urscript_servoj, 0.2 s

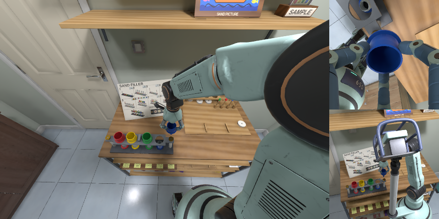R joints -26 11 119 -3 46 89, 363 172 255, 1 -1 -100, 49 -87 1, 46, tips 0 -31 146, 27 16 146, -27 15 146. Torso joints 320. Base. Head 0 50. Camera 45 210 768, 64 0 -76, 0 -100 0
servoj([-0.4524, 0.1971, 2.0841, -0.0547, 0.7963, 1.5517])
rq_move(172)
set_thumb([0.000, -0.031, 0.146])
set_index([0.027, 0.016, 0.146])
set_middle([-0.027, 0.015, 0.146])
set_torso([0.320])
set_base([0.000, 0.000, 0.0000])
set_head([-0.0003, 0.8710])

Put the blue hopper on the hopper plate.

servoj([-0.5711, 0.2151, 2.0414, -0.0488, 0.8246, 1.6656])
rq_move(198)
set_thumb([0.000, -0.025, 0.144])
set_index([0.019, 0.010, 0.143])
set_middle([-0.019, 0.010, 0.143])
set_head([-0.0030, 0.8705])
